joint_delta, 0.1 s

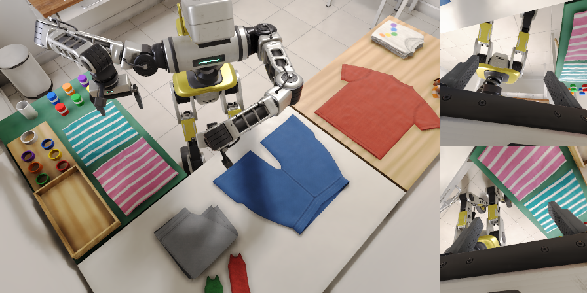R joints 19 118 16 126 -47 100 -141, 249 -317 325, 0 0 -100, 0 -100 0, 110. L joints 99 0 -88 64 129 -108 71, 371 -47 231, -55 0 -84, 0 -100 0, 110. Torso joints 334. Base. Camera 900 -112 1061, -51 9 -86, 22 97 -3

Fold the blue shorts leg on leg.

R502499499500500501500500 L500500500500500500501500 B508500511
